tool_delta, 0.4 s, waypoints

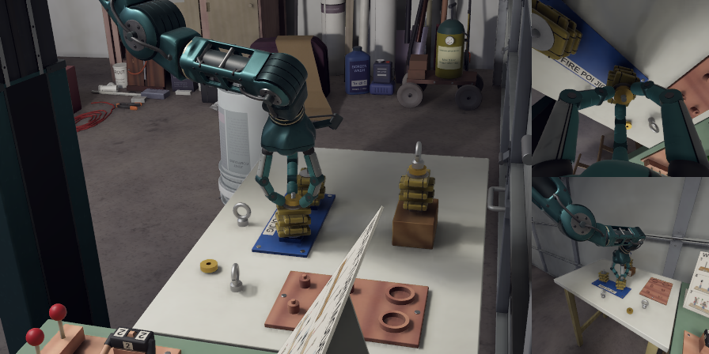R 15 557 1136, 0 100 -1, -11 0 -99, 27, tips 0 -18 149, 23 13 153, -18 10 151. Base. Camera 647, -2 42 91, 100 5 0

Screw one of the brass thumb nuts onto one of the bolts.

R500500500500500500501t500499502i498498500m500500501
